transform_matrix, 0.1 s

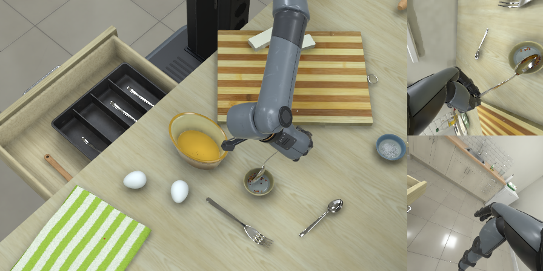R 530 -290 327, 0 0 -100, 98 -21 0, 96, tips 17 -13 122, 29 106 123, 6 107 125, -18 107 121. L 375 667 252, -69 -25 -68, 5 -95 30, 0, tips 16 -40 123, 24 -52 124, 6 -52 123, -14 -43 56. Camera 1085 1025 1576, -37 -34 -86, -67 74 0
right matrix: 0.208 0.978 0.001 0.530 0.978 -0.208 0.004 -0.290 0.005 0.000 -1.000 0.327; gripper: 0.096; thumb: 0.017 -0.013 0.122; index: 0.029 0.106 0.123; middle: 0.006 0.107 0.125; ring: -0.018 0.107 0.121
left matrix: 0.718 0.049 -0.695 0.375 -0.173 -0.954 -0.245 0.667 -0.675 0.296 -0.676 0.252; gripper: 0.000; thumb: 0.016 -0.040 0.123; index: 0.024 -0.052 0.124; middle: 0.006 -0.052 0.123; ring: -0.014 -0.043 0.056

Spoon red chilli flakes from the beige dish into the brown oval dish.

right matrix: 0.209 0.978 0.000 0.530 0.978 -0.209 0.005 -0.290 0.005 -0.001 -1.000 0.327
left matrix: 0.756 0.149 -0.637 0.371 -0.116 -0.928 -0.355 0.657 -0.644 0.342 -0.685 0.248; thumb: 0.020 -0.060 0.115; index: 0.023 -0.038 0.118; middle: 0.006 -0.045 0.119; ring: -0.013 -0.043 0.056
